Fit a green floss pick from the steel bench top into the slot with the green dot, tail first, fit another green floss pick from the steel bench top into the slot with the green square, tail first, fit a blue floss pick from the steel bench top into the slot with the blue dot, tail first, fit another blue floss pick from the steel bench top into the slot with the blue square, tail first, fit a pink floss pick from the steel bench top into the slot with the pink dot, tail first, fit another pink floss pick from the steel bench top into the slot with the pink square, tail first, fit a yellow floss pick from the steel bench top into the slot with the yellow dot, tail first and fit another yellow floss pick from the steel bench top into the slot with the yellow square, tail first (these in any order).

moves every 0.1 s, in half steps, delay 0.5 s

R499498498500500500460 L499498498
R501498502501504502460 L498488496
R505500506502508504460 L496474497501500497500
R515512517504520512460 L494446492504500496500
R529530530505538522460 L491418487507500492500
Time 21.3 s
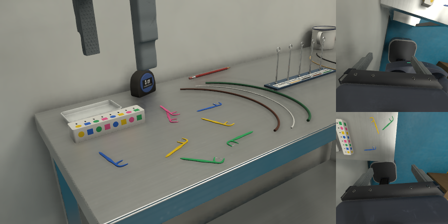C523 R485525341500600500564500423110e445447276 L391525392500600500564500423110e323440362

R540556540504550529460 L489402483509500491500
R545576544503552532460 L486400482508500489500
R546592546499554534466 L486396482508500489500
R546596546496556536500 L486396482509500491500e487512448
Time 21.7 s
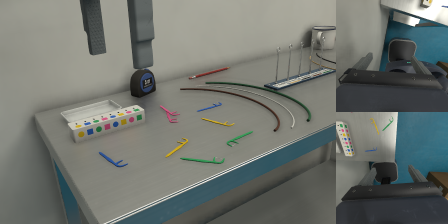C523 R486525343498600501561502421086e446447277 L391521391501600500564500423110e323440359

R544596547494554537500 L489414488507500492500e494508467
R544594547492552538500 L494444492
R542592544489548537500 L496472496502500499500
R539590541488542533500 L497490499
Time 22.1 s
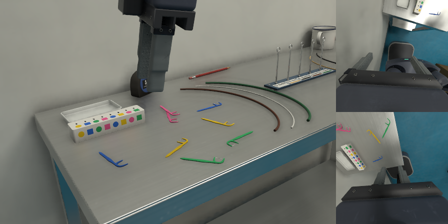C523 R494538351478597507528513405028e457456288 L389501388509599507564500423110e320441340

R526572529490530525500
R512542514495516512500
R503516505497508504500
R501504502500502500500
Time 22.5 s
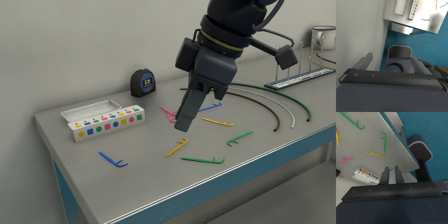C523 R505560362454587515483508402016e476485305 L387485386514598511564500423110e318443333

hold
R499498498
L497498499
hold
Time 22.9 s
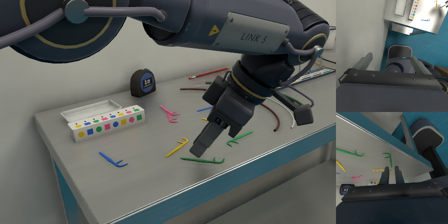C523 R509571366446582518468500405016e480502310 L387485386513598511564500423110e318443332

hold
hold
hold
hold
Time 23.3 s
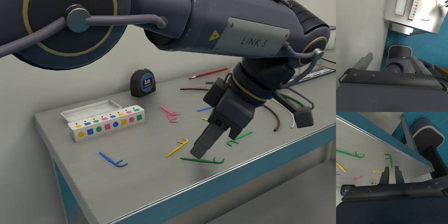C523 R509571366446582519468500405016e480504310 L387485386513598511564500423110e318443333

hold
R497498499
R497496499
hold
R497498499
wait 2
R497502499
R497508499
R497512499
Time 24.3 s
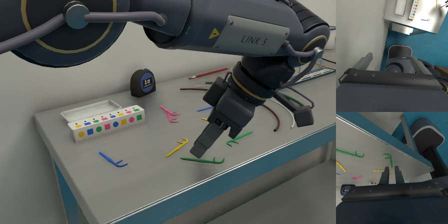C523 R509571366446582519468500405016e480503310 L387485386513598511564500423110e318443333

R500514500
R500510500
R499508498
R497504499
hold
R497500499
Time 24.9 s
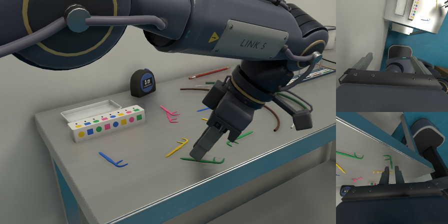C523 R509573366446582519468500405016e480504310 L387485386513598511564500423110e318443333

hold
R497500499500500500484
hold
hold
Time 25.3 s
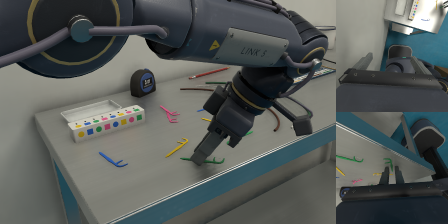C523 R509575367446582519468500405016e480505311 L387485386513598511564500423110e318443333

hold
hold
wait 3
R497494499
R496486502502500499500
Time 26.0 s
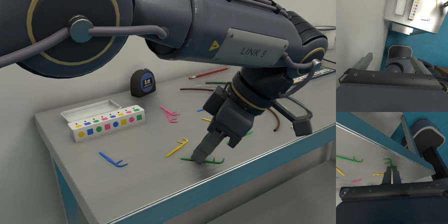C523 R509575366446582519468500405005e480505311 L387485386513598511564500423110e318443333

R492472511506498490500
R484462522512494480500
R472456539521488462500
R459456552527484448500
R454456559527480439500
R454458559524478436500
R457464560519478436500
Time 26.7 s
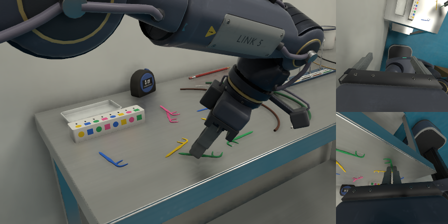C523 R508570369451584521470506405005e479497309 L387485386513599511564500423110e318443333

R456470563516478434500
R456482563510480432500
R454490564508480431500
R455498561503480431500
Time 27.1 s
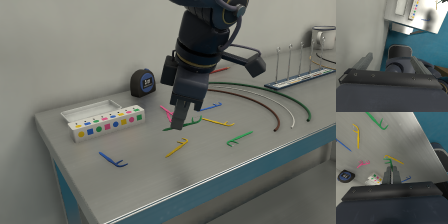C523 R499562381484593533491532406005e467472305 L387485386513599511564500423110e318443333

R455500561499482431500
R458500559495486433500
R457498562492488432500
R463496555491490437500
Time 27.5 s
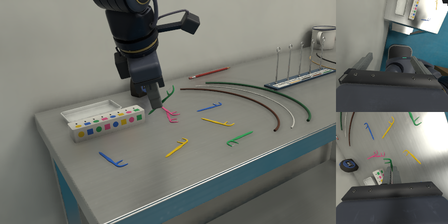C523 R490558394522589541523536410005e448460313 L387485386513599511564500423110e318443333

R471498544492494448500
R486504525495498469500
R494508510498500487500
hold
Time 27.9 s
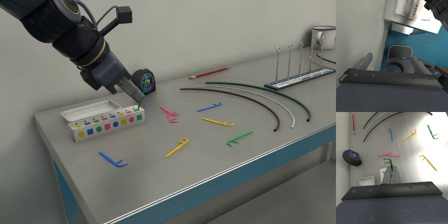C523 R482559405552574543545520413005e420462331 L387485386513599511564500423110e318443333

hold
hold
hold
hold
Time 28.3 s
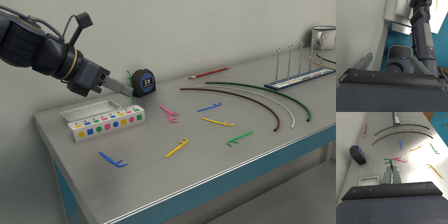C523 R477559413570558542551500414005e387481345 L387485386513599511564500423110e318443333

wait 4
R502500495
hold
R501498497
hold
R499498498
R500502496
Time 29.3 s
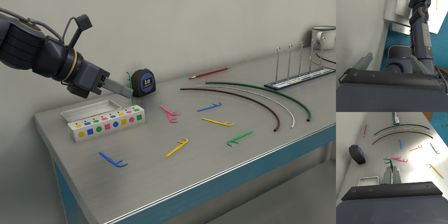C523 R477560413570558542551500414005e387483345 L387485386513598511564500423110e318443333

R502506495
R501508497
R501510497
hold
hold
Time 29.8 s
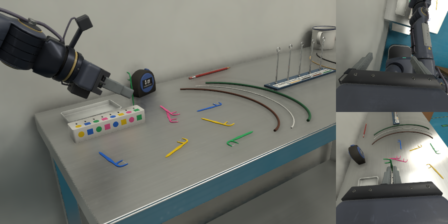C523 R477560413570558542551500414005e387483345 L387485386513598511564500423110e318443333

hold
R498506496
R499516498
R501520497
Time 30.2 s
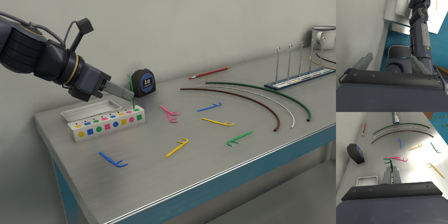C523 R478562412570558542551500414005e386484346 L387485386513598511564500423110e318443333

R501516497
R501512497
R499508498
hold
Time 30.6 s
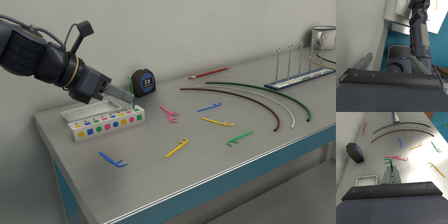C523 R478563412570558542551500414005e386485346 L387485386513598511564500423110e318443333

hold
R499500498500498500511
hold
hold
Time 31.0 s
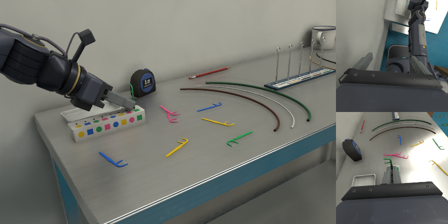C523 R478567412570558542551500414005e385489348 L387485386513598511564500423110e318443333

hold
hold
hold
hold
hold
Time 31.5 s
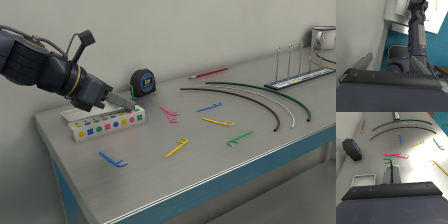C523 R478567412570557542552500414005e385489348 L387485386513598511564500423110e318443333

R494494492
R485484488
R480464488
R483446488501502502500
R492436493503502505500
R501436497504504512500
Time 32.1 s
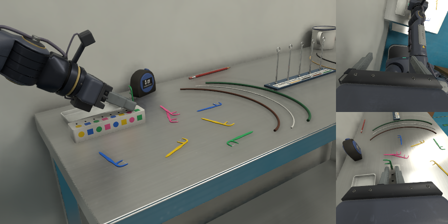C523 R477566412570558542552500414016e385489348 L387485386513598511564500423110e318443333

R509452504504510525500
R514472511506516538500
R522486516509526554500
R522496518510534564500
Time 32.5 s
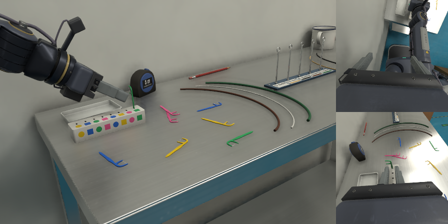C523 R474559410570558542551501414016e383483344 L387485386513598511564500423110e318443333

R526496520513542570500
R524496521513548570500
R525498523516554571500
R525498523518558571500
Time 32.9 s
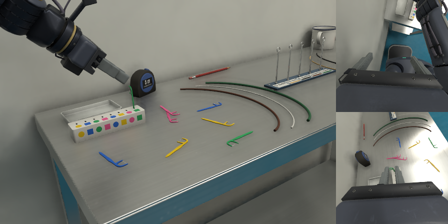C523 R476550412560570539542514410016e398468337 L387485386513598511564500423110e318443333

R525500523521558568500
R525500523525558566500
R525500523526556565500
R527500522530552568500
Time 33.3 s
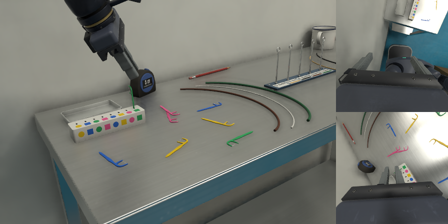C523 R481550417531590531499533406016e426467334 L387485386513598511564500423110e318443333

R526504520529542566500
R525516519527536562500
R520540517523526554500
R513564513518518540500
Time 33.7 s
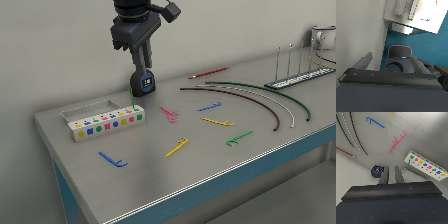C523 R488550423497591542439531427016e448480334 L387485386513598511564500423110e318443333

R508578507511510526500
R504576503506504512500
R500558500503502505500
R499534498
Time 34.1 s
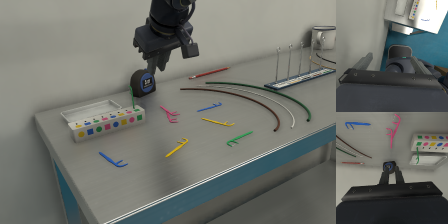C523 R492552427475576560414512450016e459489331 L387485386513598511564500423110e318443333

R497512499
hold
hold
hold
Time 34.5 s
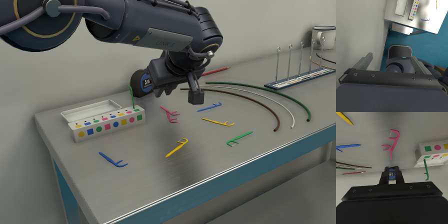C523 R494569428467567567410500456016e466506330 L387485386513598511564500423110e318443332

R499498498
hold
hold
hold
hold
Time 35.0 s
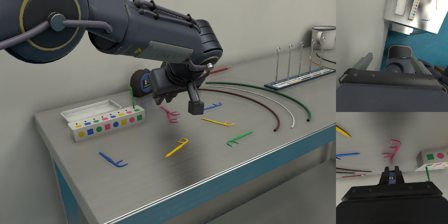C523 R494571428467567567410500456016e466507331 L387485386513598511564500423110e318443332

hold
hold
R497498499
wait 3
R497510499
R497520499
R498520496
R499510498
hold
R499500498
hold
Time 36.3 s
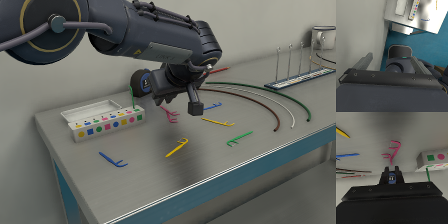C523 R494572428467567567410500456016e466508331 L387485386513598511564500423110e318443333

hold
R499500498500500500484
hold
hold
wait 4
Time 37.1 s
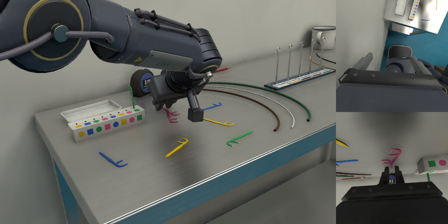C523 R494574428467567567410500456016e467510331 L387485386513598511564500423110e318443333

hold
R497490499
R498478496
R495458491500498500500
R492446479500496500500
R483446457500490500500
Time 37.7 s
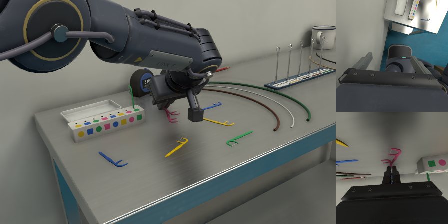C523 R494574428467567567410500456004e467510331 L387485386513598511564500423110e318443333

R475458432500484500500
R468478411500480500500
R462492398500476500500
R462502398498476501500
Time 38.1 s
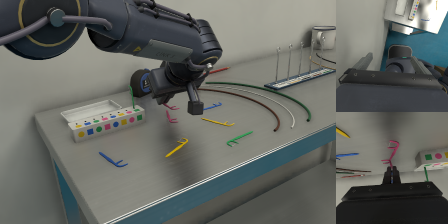C523 R493567426467567567411500455004e467503329 L387485386513598511564500423110e318443333

R466510407498478501500
R475530432500484500500
R484548454500488500500
R491550478
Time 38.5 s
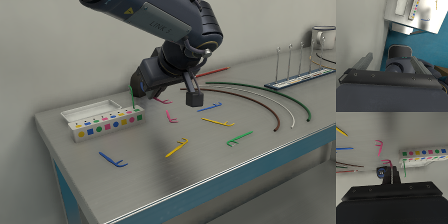C523 R487562410459567562417501444004e469487318 L387485386513599511564500423110e318443333

R495540491
R496526497
R499512498
hold
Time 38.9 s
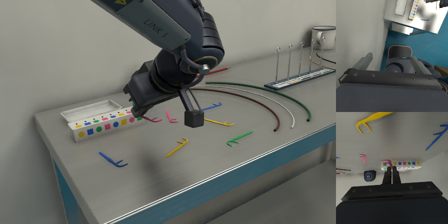C523 R481568395451567556425500434004e472484310 L387485386513598511564500423110e318443333

R500500500
hold
hold
R499498498500500500512
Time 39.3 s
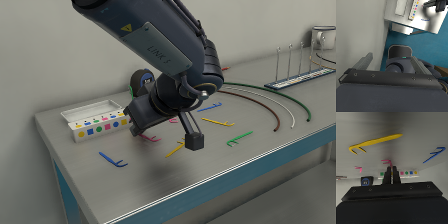C523 R481574394451567556425500434004e473487311 L387485386513598511564500423110e318443333

hold
hold
hold
hold
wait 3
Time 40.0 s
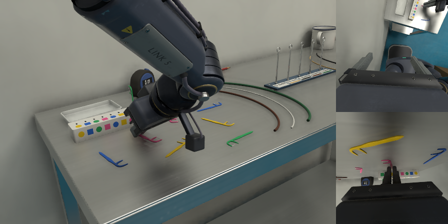C523 R481574394451567556425500434008e474487311 L387485386513598511564500423110e318443333

R497492499
R499484498
R501478497
R504476494499500498500
R506482490496500497500
R507492487496500496500
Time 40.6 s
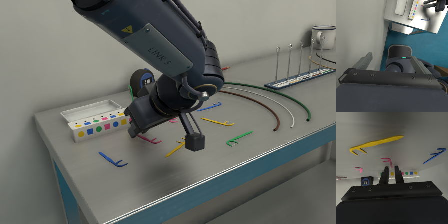C523 R481574394451567556425500434016e473487311 L387485386513598511564500423110e318443333

R508500489496500496500
R506502490496500497500
R505504493
R502506495
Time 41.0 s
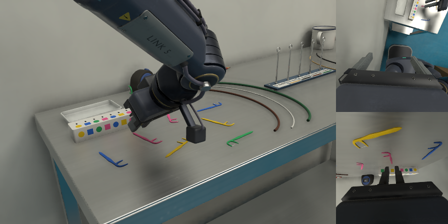C523 R482570393452568555425500434016e472484310 L387485386513598511564500423110e318443333

hold
hold
hold
hold
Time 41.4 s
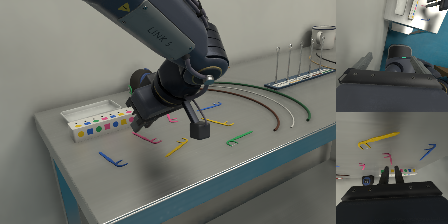C523 R484570391453570553425500434016e472483310 L387485386513598511564500423110e318443333

hold
hold
R498510501499498498500
R498520501499496498500
R498520501
R499512498
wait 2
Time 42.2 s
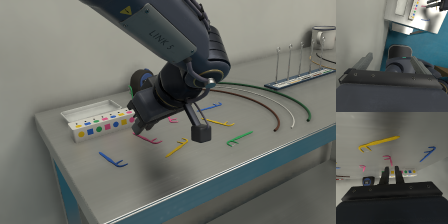C523 R484571391453570553425500434016e472484310 L387485386513598511564500423110e318443333

R499500498500500500484
hold
hold
hold
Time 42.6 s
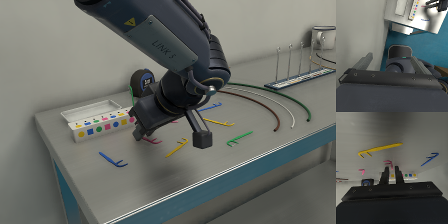C523 R484574391452571552426500433016e473486311 L387485386513598511564500423110e318443333

hold
hold
hold
hold
R497494499
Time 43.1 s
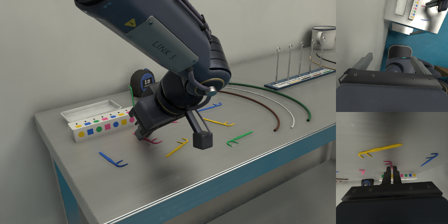C523 R484574391452571552426500433005e473486311 L387485386513598511564500423110e318443333

R497488499
R498476501502500495500
R496468502504496489500
R495462507506492477500
R491462513511488463500
R487462518513480446500
R486464521514474435500
R484462526510468423500
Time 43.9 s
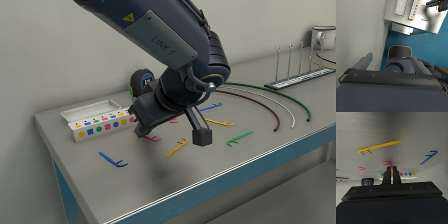C523 R484572391453571553426501433005e472484310 L387485386513599511564500423110e318443333

R482464527505466417500
R480474528498464416500
R482486527492464419500
R482494527485464418500
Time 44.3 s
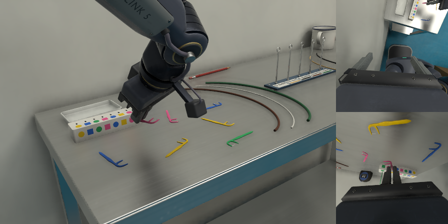C523 R482565394467578554436523427005e466474309 L387485386513598511564500423110e318443333

R484498526478466421500
R482500527472466422500
R484500526467470427500
R488496522468476438500
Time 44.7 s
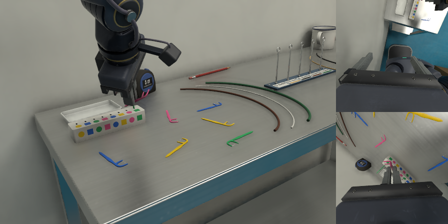C523 R479558400506585553485553416005e445460315 L387485386513599511564500423110e318443333

R490496516472482449500
R494502510480488465500
R496508504486494478500
R500508500493498490500
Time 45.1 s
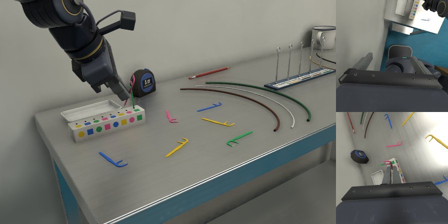C523 R476558405536581546528537412005e423460328 L387485386513599511564500423110e318443333

R500508500
hold
hold
hold
